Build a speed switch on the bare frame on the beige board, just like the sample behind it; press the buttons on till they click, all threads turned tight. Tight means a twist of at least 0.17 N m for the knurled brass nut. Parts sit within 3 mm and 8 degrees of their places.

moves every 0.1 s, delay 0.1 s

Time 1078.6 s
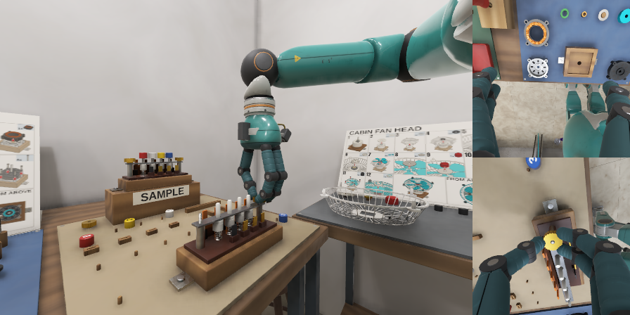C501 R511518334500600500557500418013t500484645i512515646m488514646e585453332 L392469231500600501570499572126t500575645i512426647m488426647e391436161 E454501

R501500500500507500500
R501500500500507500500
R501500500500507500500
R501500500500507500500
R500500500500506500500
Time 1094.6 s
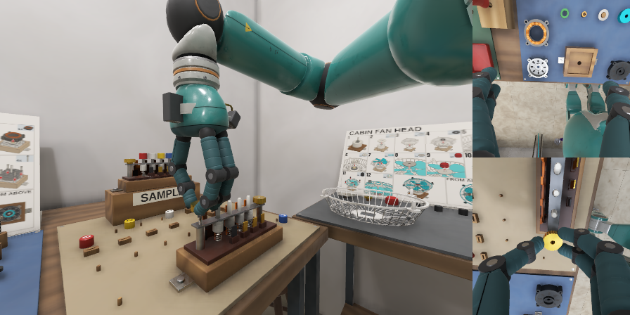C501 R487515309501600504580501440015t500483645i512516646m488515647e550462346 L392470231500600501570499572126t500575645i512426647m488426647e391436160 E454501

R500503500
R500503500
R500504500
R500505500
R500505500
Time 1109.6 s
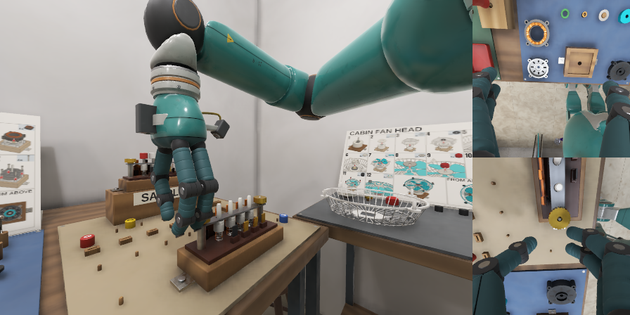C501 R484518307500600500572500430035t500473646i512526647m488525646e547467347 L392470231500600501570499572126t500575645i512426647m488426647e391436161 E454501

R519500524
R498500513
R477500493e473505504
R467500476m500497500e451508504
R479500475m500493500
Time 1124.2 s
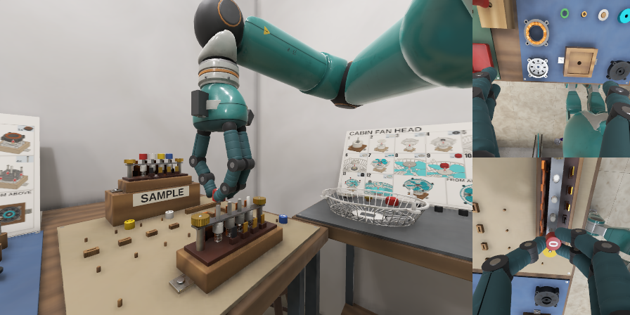C501 R493512315500600501581501441009t500487645i512513646m488512646e561462344 L392470231500600501570499572126t500575645i512426647m488426647e391436160 E454501

R499502501499500498500
R498504501499500495500
R498505500
R499504500500500498500
R500504500
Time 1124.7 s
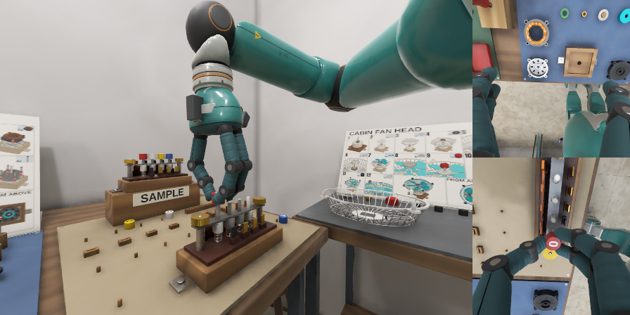C501 R493513315504600500581496441009t500487645i512513646m488512646e558464345 L392470231500600501570499572126t500575645i512426647m488426647e391436160 E454501

R500505500
R500505500
R500505500
R500504500
R500504500
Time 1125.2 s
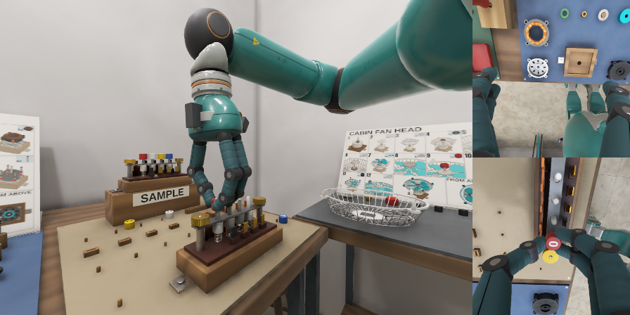C501 R493516315505600500581496441009t500487645i512513646m488512646e557465345 L392470231500600501570499572126t500575645i512426647m488426647e391436160 E454501

R500505500
R500505500
R500505500t500518491i500487494m500485493
hold
R501503500i500486494
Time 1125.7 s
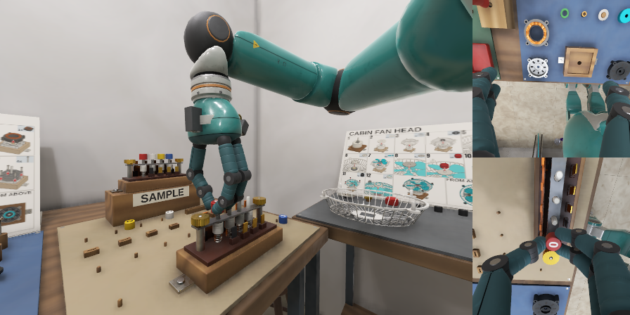C501 R492517315505600500581496441008t500487644i512513645m488512646e557466345 L392470231500600501570499572126t500575645i512426647m488426647e391436160 E454501

R501500500t500519491i500485494m500484493
R501498501
R500497501
R500497500
hold
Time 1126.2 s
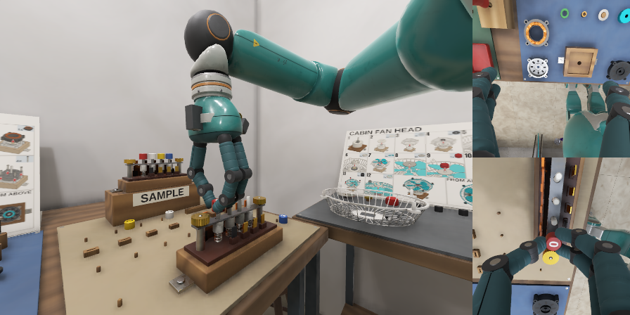C501 R493516315505600500581496441008t500487644i512513645m488512646e557465345 L392470231500600501570499572126t500575645i512426647m488426647e391436160 E454501

hold
hold
R500500500
hold
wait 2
Rt500512495i500491497m500490496
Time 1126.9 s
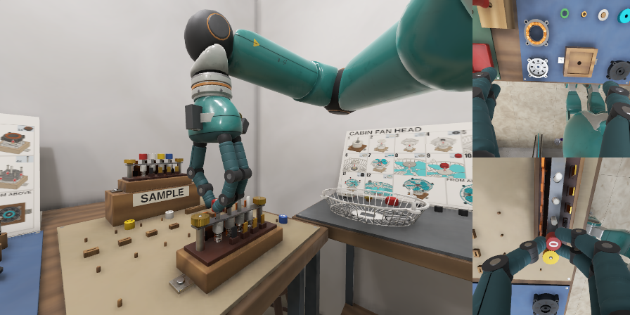C501 R493516315505600500581496441008t500487645i512513645m488512646e557465345 L392470231500600501570499572126t500575645i512426647m488426647e391436160 E454501

Rt500502499i500498499m500498499
Rt500499500i500501500m500501500
Rt500498500i500502500m500502500
Rt500497500i500503500m500503500
Rt500496500i500504500m500504500
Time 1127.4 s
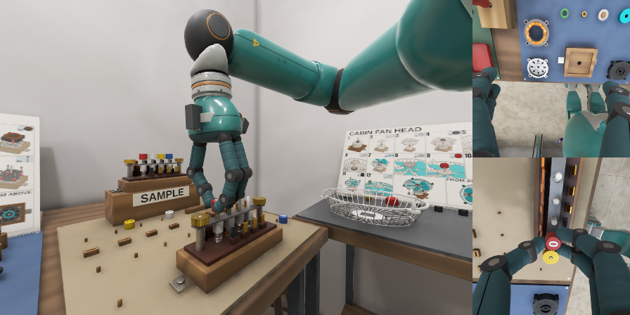C501 R493516315505600500581496441013t500484645i512515646m488514646e557465345 L392470231500600501570499572126t500575645i512426647m488426647e391436160 E454501

Rm500504500
Rm500504500
Rt500498500i500502500
hold
R500497500
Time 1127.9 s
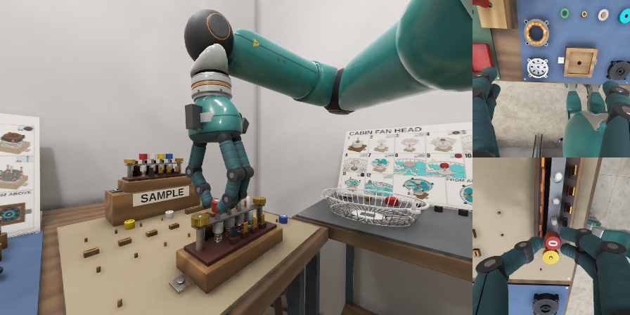C501 R493516315505600500581496441022t500480645i512519646m488519646e557465345 L392470231500600501570499572126t500575645i512426647m488426647e391436160 E454501

R500489500500501500500
R496483505500506501500t500499500
R487484518501518501500
R478490530501529501500
R472502537501535502500
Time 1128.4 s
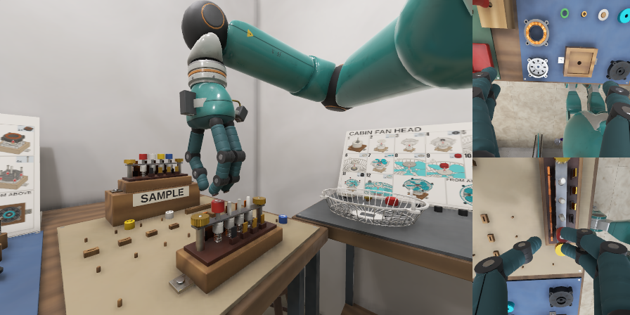C501 R487509322503600500564498423024t500479645i512519646m488520646e555464345 L392470231500600501570499572126t500575645i512426647m488426647e391436160 E454501

R469511540502537502500
R469515541502537502500
R469516541502537503500
R469516541502537504500
R469516541502536504500
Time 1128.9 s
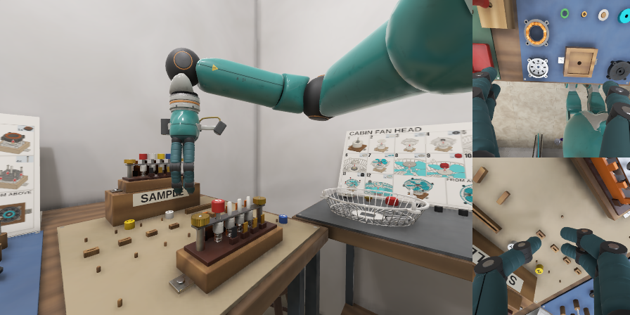C501 R471516344500600501500501400024t500479645i512519646m488520646e544469347 L392470231500600501570499572126t500575645i512426647m488426647e391436160 E454501

R470515540502536504500
R473515536502532504500
R480514526502523504500
R488511515501514503500
R495506506
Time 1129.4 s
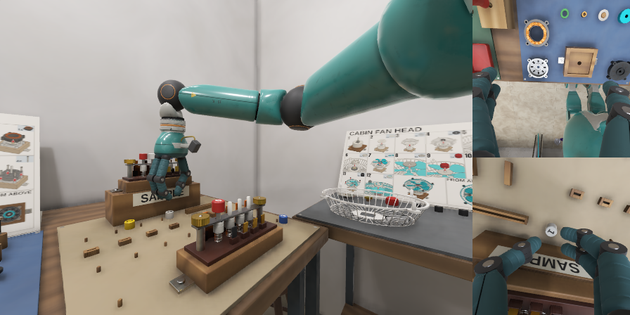C501 R459524360495600504453502412024t500479645i512519646m488520646e535474346 L392470231500600501570499572126t500575645i512426647m488426647e391436160 E454501

hold
R500500500
hold
R500502500
R500508500
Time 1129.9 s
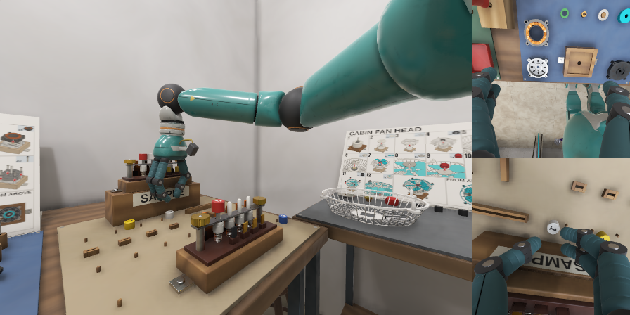C501 R458524361495600505452502412024t500479645i512519646m488520646e534474346 L392470231500600501570499572126t500575645i512426647m488426647e391436160 E454501

R499515500
R500520499500499500500e500505500
R500520499
R500515500
R500510500
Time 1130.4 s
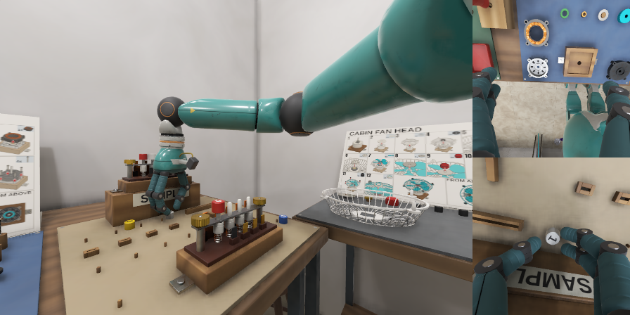C501 R458533360495600505453502412024t500479645i512519646m488520646e535478346 L392470231500600501570499572126t500575645i512426647m488426647e391436160 E454501

hold
hold
hold
Rt500504500i500496500m500495500
hold
Rt500504500
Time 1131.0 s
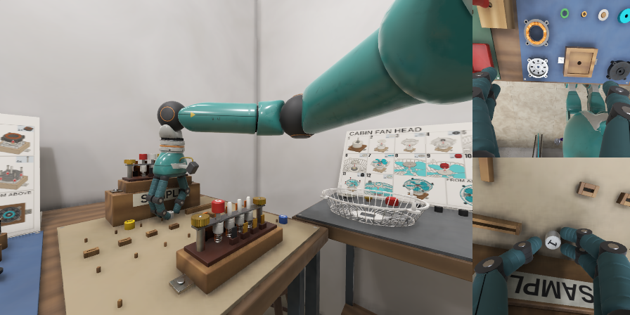C501 R458534360495600505453502412019t500481645i512517646m488517646e535478346 L392470231500600501570499572126t500575645i512426647m488426647e391436160 E454501

Rt500504500i500496500m500495500
Rt500504500m500495500
Rt500504500i500496500
Rt500499500i500501500m500499500
Rt500507497i500496498m500495497
Rt500515493i500490496m500488495
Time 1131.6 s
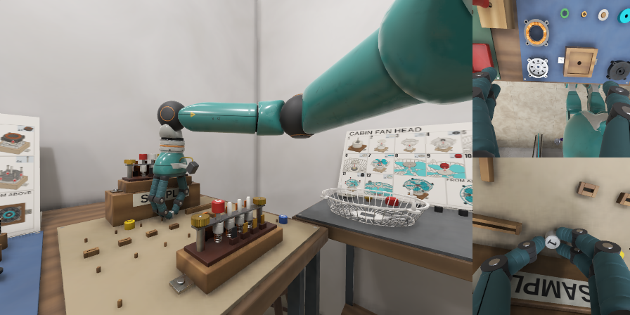C501 R458534360495600505453502412013t500484646i512514646m488513647e535478346 L392470231500600501570499572126t500575645i512426647m488426647e391436160 E454501

Rt500522489i500484493m500483492
R500498500t500520490
R501492499
R507486494500498500500i500485494
R520486484500494500500
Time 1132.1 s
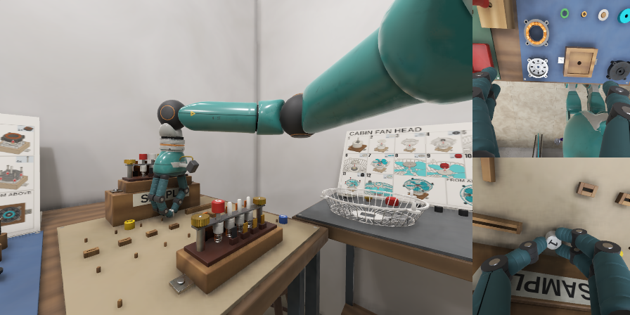C501 R459533360495600505453502412009t500487644i512513646m488512646e535478346 L392470231500600501570499572126t500575645i512426647m488426647e391436160 E454501

R532491475500491500500
R539495470500490500500
R540498468500490499500
R540500468500490499500
R534502472500491500500
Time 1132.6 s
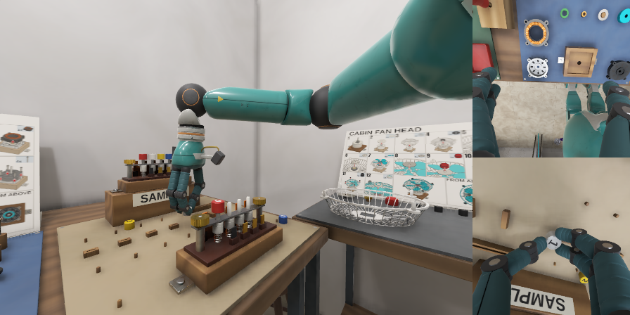C501 R475529347494600505466503406009t500487644i512513646m488512646e552473346 L392470231500600501570499572126t500575645i512426647m488426647e391436160 E454501

R523507481499494500500
R512509491499497500500
R504506497
hold
hold
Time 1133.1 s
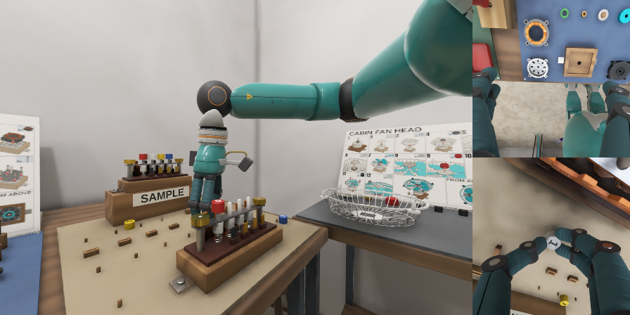C501 R486531338493600504476502403009t500487644i512513646m488512646e563470344 L392470231500600501570499572126t500575645i512426647m488426647e391436160 E454501

hold
hold
R500502500
R500504500
R500505500
R500505500
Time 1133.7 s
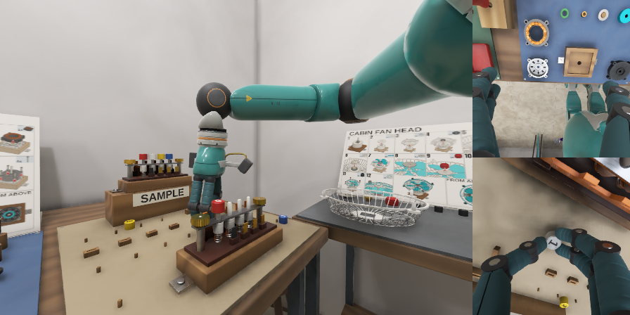C501 R486532338494600504476502403009t500487644i512513646m488512646e563470344 L392470231500600501570499572126t500575645i512426647m488426647e391436160 E454501

R500505500
R500504500
R500504500
R500503500
R500502500
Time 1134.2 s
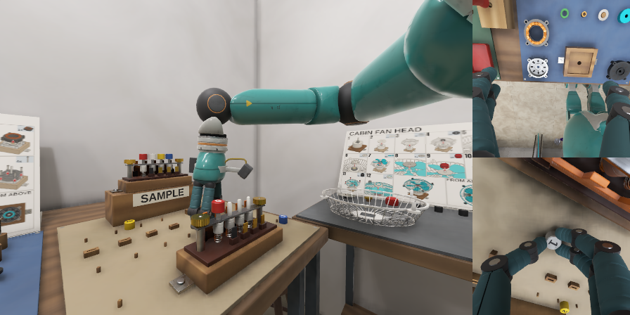C501 R486535338494600504476502403009t500487644i512513646m488512646e563471344 L392470231500600501570499572126t500575645i512426647m488426647e391436160 E454501

hold
hold
R500500500
hold
hold
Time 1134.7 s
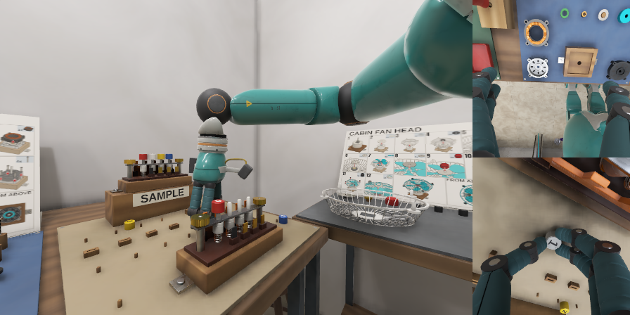C501 R486535338494600504476502403009t500487644i512513646m488512646e563471344 L392470231500600501570499572126t500575645i512426647m488426647e391436160 E454501

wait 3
Rt500509496i500492497m500492497
Rt500499500i500499500m500499500
Rt500499500i500501500m500501500
Rt500498500i500503500m500503500
Rt500498500i500504500m500504500
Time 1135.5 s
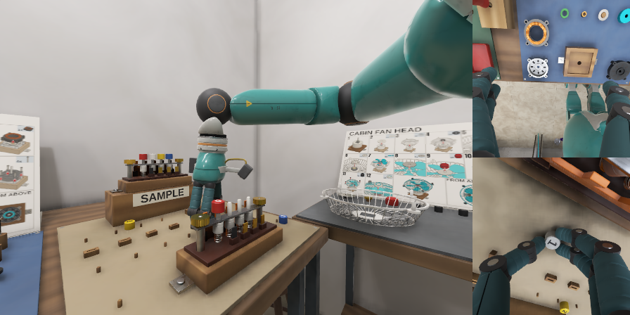C501 R486535338494600504476502403012t500484645i512513646m488513646e563471344 L392470231500600501570499572126t500575645i512426647m488426647e391436160 E454501

hold
Rt500498500i500503500m500503500
Rm500503500
Rt500498500i500502500m500503500
Rt500498501i500502501
R500496500t500498501
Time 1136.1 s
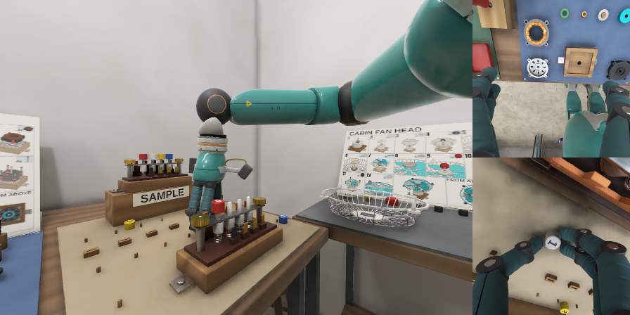C501 R486535338494600504476502403021t500481645i512519646m488519646e563471344 L392470231500600501570499572126t500575645i512426647m488426647e391436160 E454501

R500490500500499500500
R500488500500491500500t500499500m500501500
R500491500501479500500
R501495501501470500500
R501497500501466500500
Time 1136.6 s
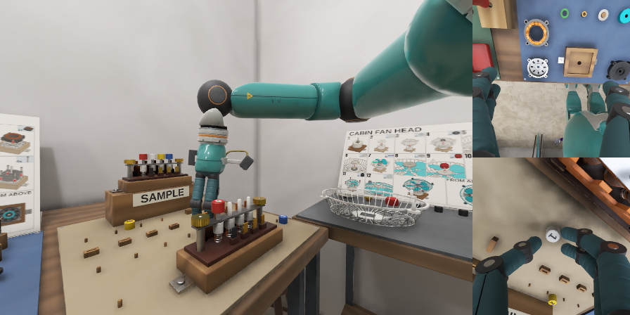C501 R486530338493600503496503400024t500479645i512520647m488520646e564470344 L392470231500600501570499572126t500575645i512426647m488426647e391436160 E454501

R500497500501465500500
R500496500501464500500
R500496500501463500500
R500497500502463500500
R500497501502464500500
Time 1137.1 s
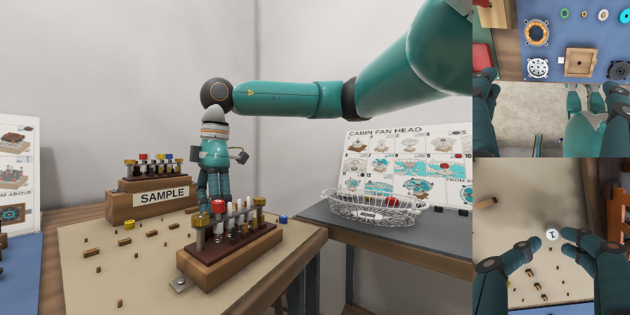C501 R486528338492600499564505424024t500479645i512520647m488520646e565469344 L392470231500600501570499572126t500575645i512426647m488426647e391436160 E454501

R500496500502464499500e498496500
R500496500502464499500e497497501 Le500500500
R499496500502464500500
R500499499501464499500
R499494501502464499500
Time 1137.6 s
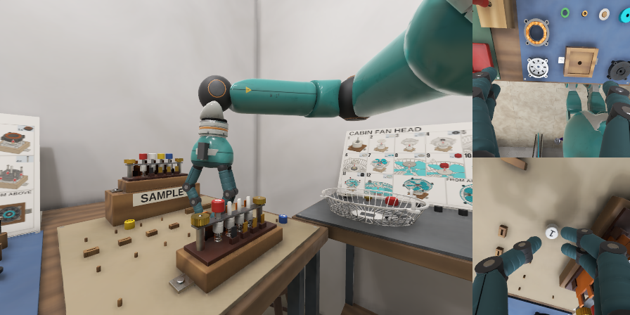C501 R486526338494600497598505480024t500479645i512520647m488520646e564469344 L392470231500600501570499572126t500575645i512426647m488426647e391436160 E454501

R500497499502463499500
R499497499502463499500
R499497499502464499500
R499496500502464499500
R500497499502468499500
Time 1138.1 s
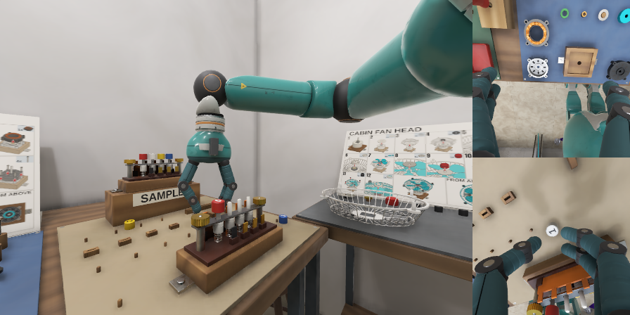C501 R485525338497600498591503540024t500479645i512520647m488520646e561470345 L392470231500600501570499572126t500575645i512426647m488426647e391436160 E454501

R500498499502474499500
R499498499501480499500
R499499499501484499500e498498501
R500501500501487500500
R500502500501489500500
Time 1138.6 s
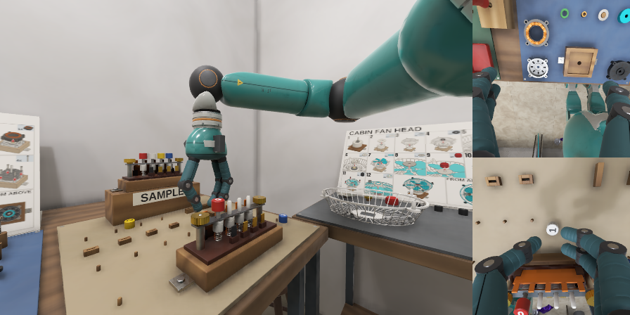C501 R485523338500600499567501574024t500479645i512520647m488520646e559469345 L392470231500600501570499572126t500575645i512426647m488426647e391435160 E454501

R499501500500492500500
R500502499
hold
R500500500
hold
R500503500501501500500
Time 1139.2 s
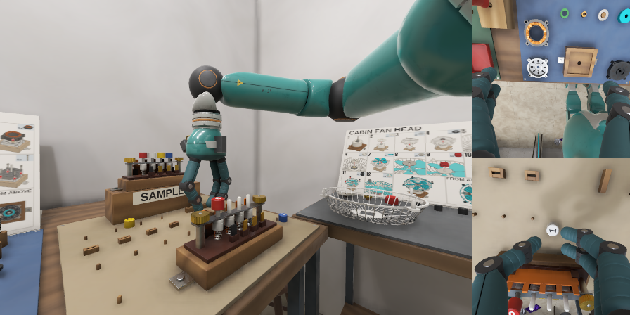C501 R485524338500600499560501580024t500479645i512520647m488520646e559469345 L392469231500600501570499572126t500575645i512426647m488426647e391436161 E454501

R500510500
R500516500500502500500
R500520500500502500500
R500519500
R500515499
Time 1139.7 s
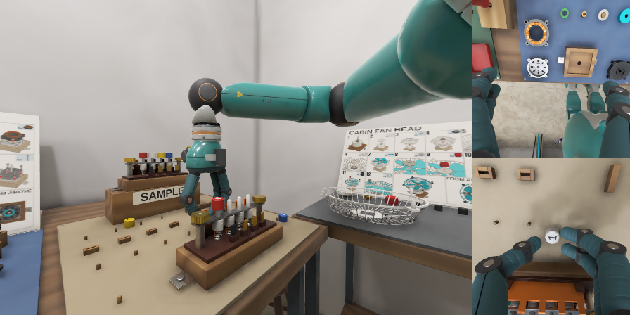C501 R485532338500600500562500579024t500479645i512520647m488520646e559473345 L392469231500600501570499572126t500575645i512426647m488426647e391436161 E454501

R500508500
R500503500
R500501500
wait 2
Rt500505500i500495500m500496500
hold
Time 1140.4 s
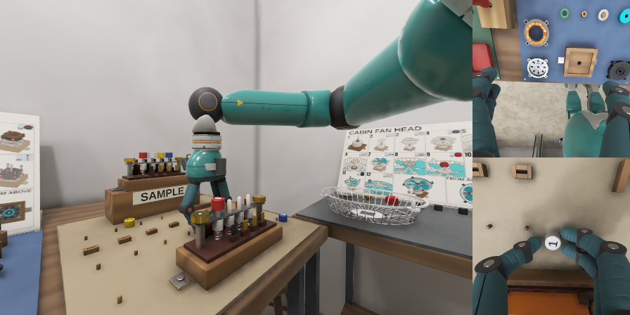C501 R485534338500600500562500579024t500479645i512520647m488520646e559474345 L392469231500600501570499572126t500575645i512426647m488426647e391436161 E454501

Ri500495500m500496500
Rt500505500i500495500m500496500
Rt500505500i500495500m500496500
Rt500500501i500495500m500496500
Rt500501499i500498499m500499500
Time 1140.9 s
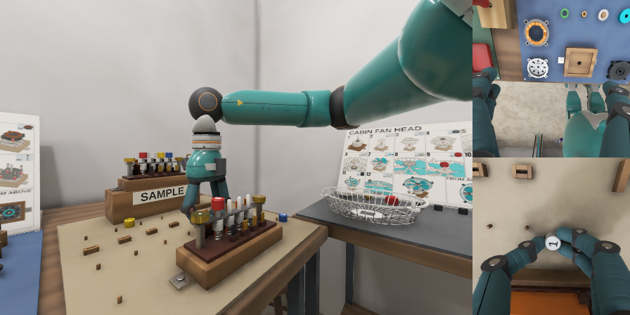C501 R485534338500600500562500579012t500485646i512514647m488515647e559474345 L392469231500600501570499572126t500575645i512426647m488426647e391436161 E454501

Rt500509496i500493497m500494498
Rt500518492i500488495m500490496
Rt500520491i500486494m500487495
R500496500500502500500t500518492i500486494m500487495
R500490500500503500500i500485493m500486494
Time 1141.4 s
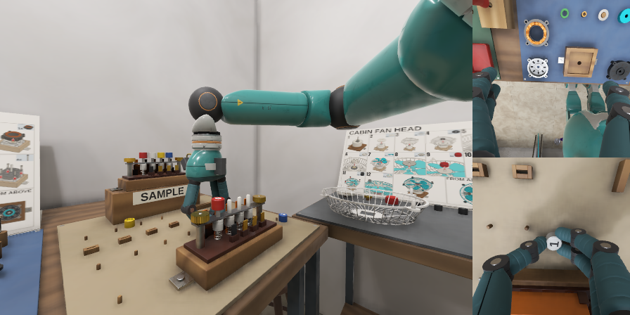C501 R485533338500600500563500578009t500488645i512513647m488514646e559473345 L392469231500600501570499572126t500575645i512426647m488426647e391436161 E454501

R500483500500510500500t500516492
R500477499500522500500t500516493i500485494
R502473497500531500500
R505473493499535499500
R508474488499536500500e505483497
